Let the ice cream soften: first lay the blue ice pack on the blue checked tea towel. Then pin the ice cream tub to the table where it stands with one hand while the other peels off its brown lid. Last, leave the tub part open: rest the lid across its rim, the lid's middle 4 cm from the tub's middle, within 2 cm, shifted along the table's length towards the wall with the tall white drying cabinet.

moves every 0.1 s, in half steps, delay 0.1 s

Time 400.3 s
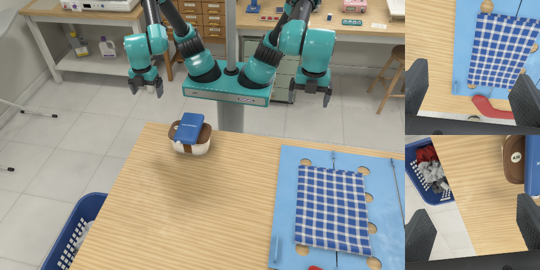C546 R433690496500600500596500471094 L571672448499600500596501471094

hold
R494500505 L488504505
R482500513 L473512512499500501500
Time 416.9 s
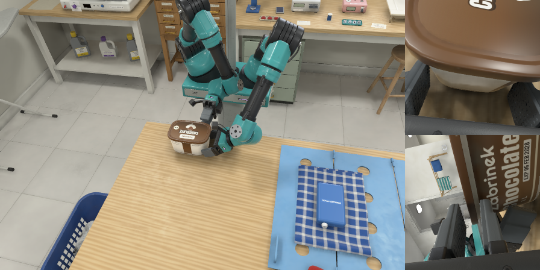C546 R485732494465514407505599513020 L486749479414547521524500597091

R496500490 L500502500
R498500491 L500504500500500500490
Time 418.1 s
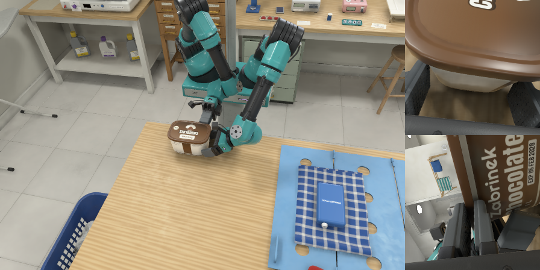C546 R484732492465514407506599513009 L486749479414547521524500597091

R503492506 L500506500
R504490507
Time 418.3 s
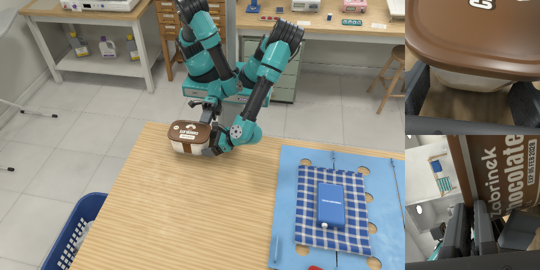C546 R484731493465514407506599513009 L486749479414546522524499597091

R504486507
R502484509 L500508497
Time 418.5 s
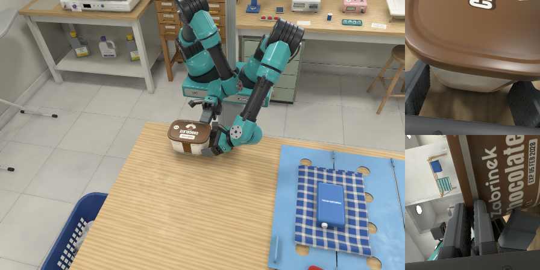C546 R484730493465514407505599513008 L486749479414546522525500597091

hold
hold
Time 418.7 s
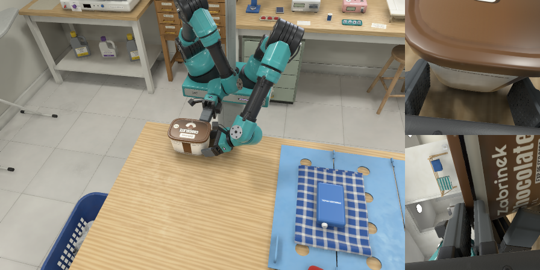C546 R484729493466514407505599513008 L486749479414546522525500597091

R503500506
hold
R501498504
R500494500496500501500
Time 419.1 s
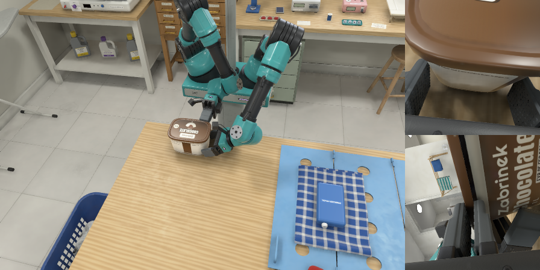C546 R484729493466514407505599513008 L486749479414546522525500597091

R497488494491500502500
R498484491490500504500
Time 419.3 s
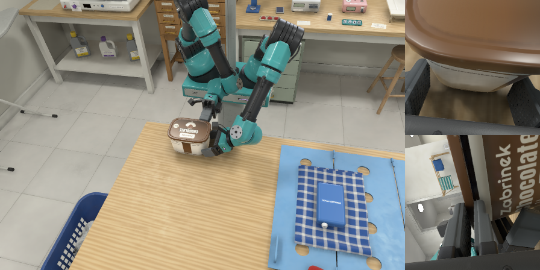C546 R484728493466512407504599511008 L486749479414546522525500597091

R498478491490500504500
R499474496486500505500
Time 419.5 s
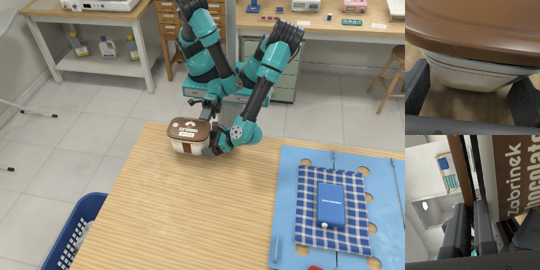C546 R484726492465508407503600507008 L486749479414546522524500597091

R499474501483500508500 L500506500499500499510
R494486505490500504500
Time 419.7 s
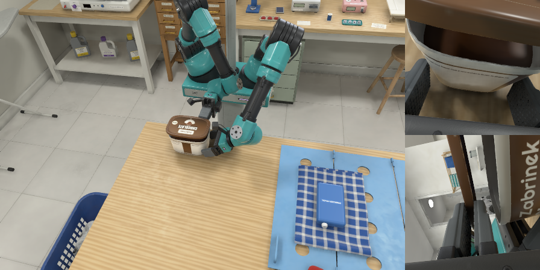C546 R484723492465500406500600500008 L486749479414546522525500597094

R486498508496500498500 L501504499
R474502513500500494500 L513498496
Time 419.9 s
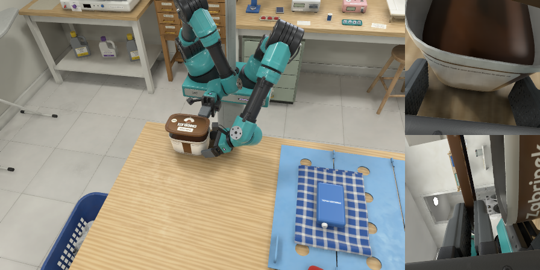C546 R482722493465499406500600498008 L486750479414547522525500597094

R467506520502500493500 L526494493
R467514520502500493500 L537484490
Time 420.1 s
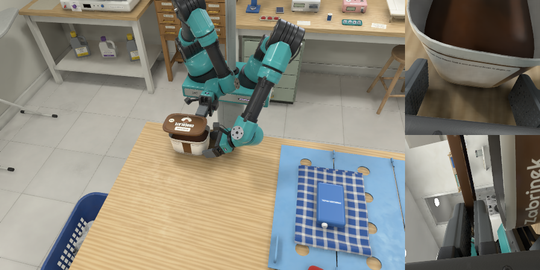C546 R480722494465500406502600499008 L488749478414547522525500597094

R471522516502500493500 L546472488
R481526509 L537450490
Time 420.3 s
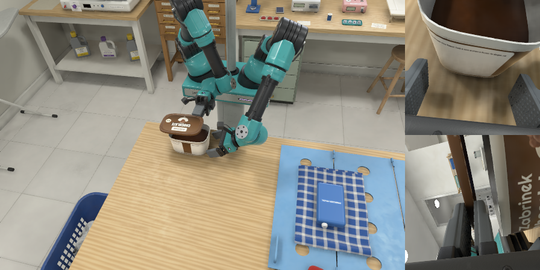C546 R475725496466502406506600500008 L493746477414547521524500597094

R493528504 L523432495
R500522500 L510424499
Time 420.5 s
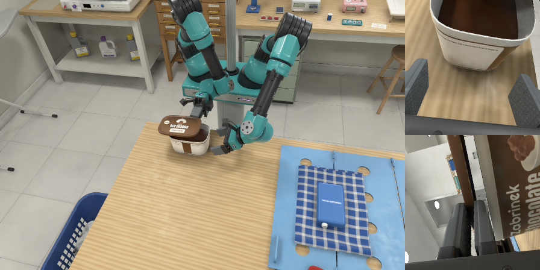C546 R474727497466502406506600500008 L496741476414547521524500597094

R500514500 L506422497
R500506500 L506426497
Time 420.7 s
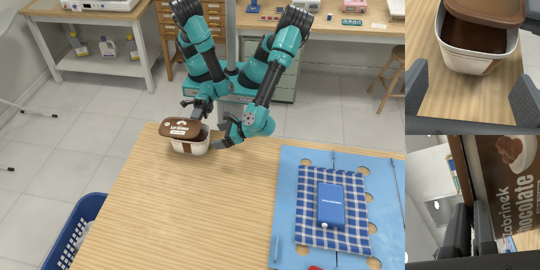C546 R474730497465502406506600500008 L497730476414547521524500597094

L506434497
L503450500
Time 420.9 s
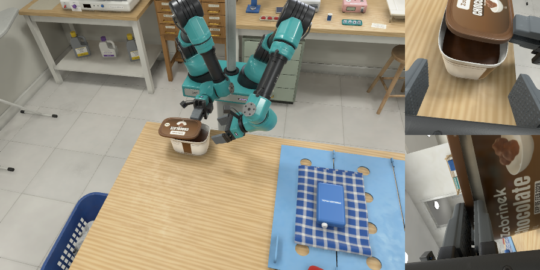C546 R475730497465502406506600500008 L497725476414547521524500597094

L503466500
L501484499
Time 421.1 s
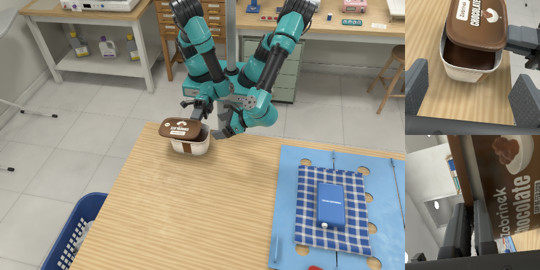C546 R475730497465502406506600500008 L498720476414547522525500597094

hold
L500500500
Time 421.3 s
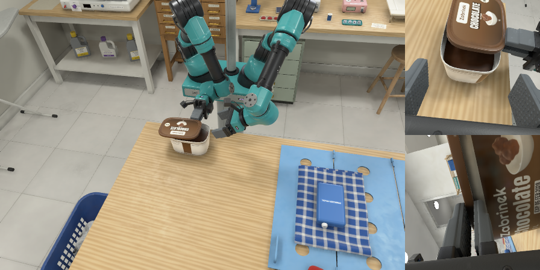C546 R475730497465502406506600500008 L498719476414547522525500597094

hold
R500500500500500500518
hold
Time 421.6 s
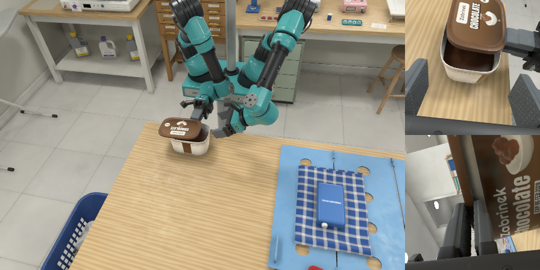C546 R475730497465502406506600500010 L498719476414547522525500597094

hold
hold
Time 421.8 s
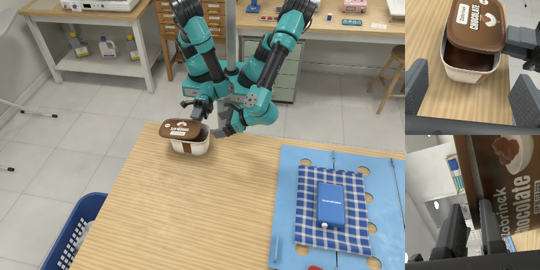C546 R475730497465502406506600500026 L498719476414547522525500597094

R500500503
R504500513
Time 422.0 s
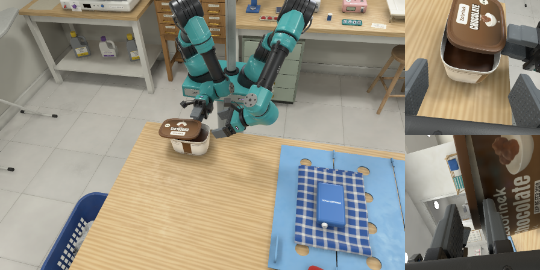C546 R475730497465502406506600500026 L498719476414547522525500597094

R509500524
R511498544
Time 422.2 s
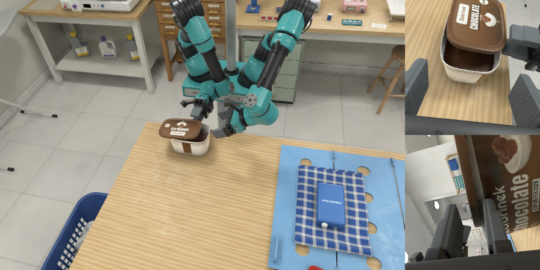C546 R475730499465502406506600500026 L498719476414547522525500597094

R508492558
R486480562
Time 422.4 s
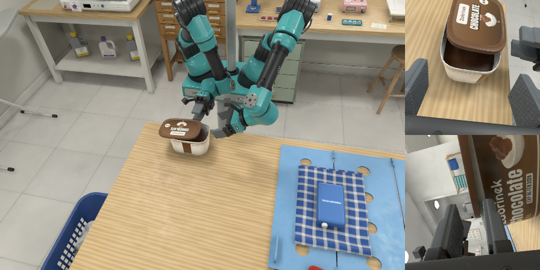C546 R476730504466502406506600500026 L498719476414547522525500597094

R467470558
R456466552
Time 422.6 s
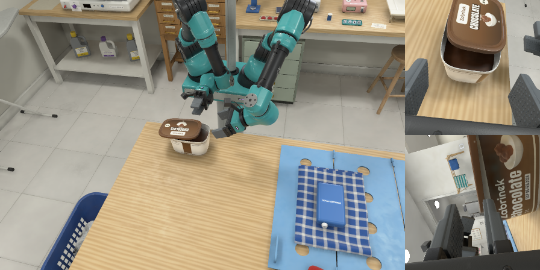C546 R473726513466502406506600500026 L498719476414547522525500597094

R456466544
R465474533
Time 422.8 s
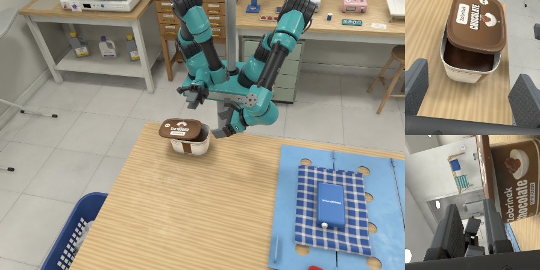C546 R469723516466502406506600500026 L498719476414547522525500597094

R478482520
R488490508
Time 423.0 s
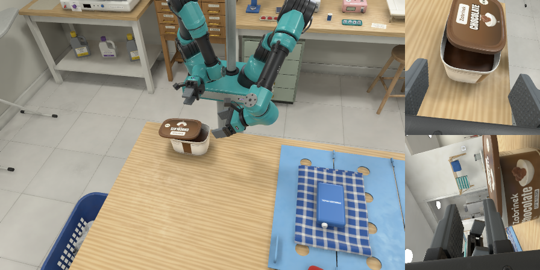C546 R466721520466502406506600500026 L498719476414547522525500597094

hold
hold
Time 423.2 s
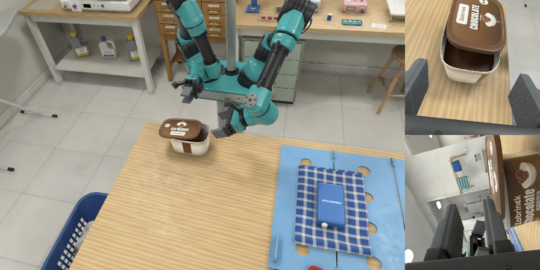C546 R465720520466502406506600500026 L498719476414547522525500597094

hold
hold
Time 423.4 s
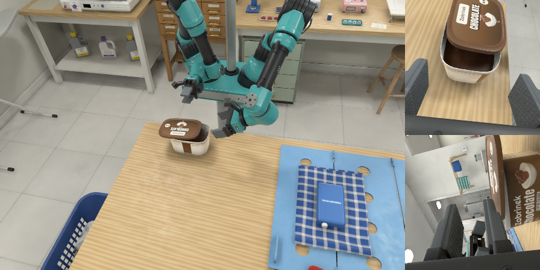C546 R465720520466502406506600500026 L498719476414547522525500597094

hold
hold
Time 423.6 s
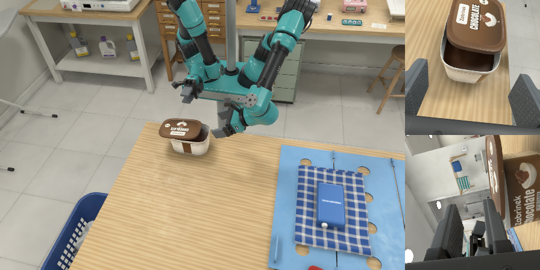C546 R465720520465502406506600500026 L498719476414547522525500597094

hold
hold
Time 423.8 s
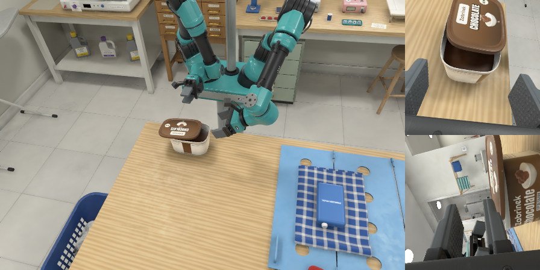C546 R465720520465502406506600500026 L498719476414547522525500597094

hold
hold
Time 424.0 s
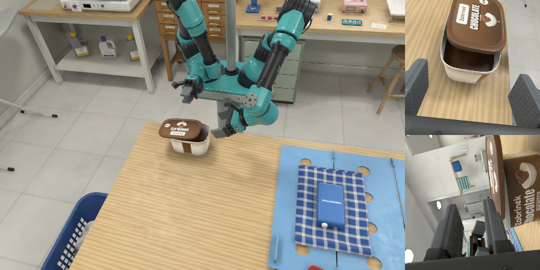C546 R465720520465502406506600500026 L498719476414547522525500597094

done
